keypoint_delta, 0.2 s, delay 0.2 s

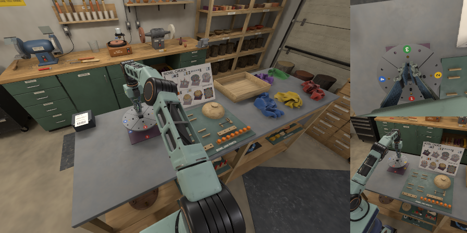R -236 583 692, 0 100 0, 82 0 58, 8. Base. Camera 717, 0 68 73, 100 0 0

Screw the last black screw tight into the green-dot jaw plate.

R499500501502500526495500481 B500500500
